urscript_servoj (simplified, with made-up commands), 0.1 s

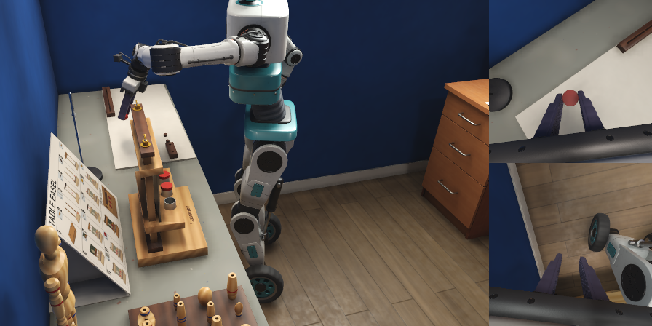R joints -40 26 -16 76 -163 31 14, 19 -341 467, 0 0 -100, 0 100 0, 36. L joints 98 41 -109 110 -111 65 -112, 520 159 927, 38 -5 -93, -13 -99 0, 32. Torso joints 396. Base. Camera 34 1715 1728, 2 -84 -54, -100 -4 3
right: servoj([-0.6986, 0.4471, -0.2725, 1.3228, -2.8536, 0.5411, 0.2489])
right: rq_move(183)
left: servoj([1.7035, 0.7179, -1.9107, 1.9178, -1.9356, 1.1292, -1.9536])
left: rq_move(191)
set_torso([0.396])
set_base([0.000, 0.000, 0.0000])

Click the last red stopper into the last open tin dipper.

left: servoj([1.7545, 0.8872, -1.9144, 2.0323, -1.9123, 1.1590, -2.0169])
left: rq_move(255)
set_base([0.000, 0.000, 0.0002])
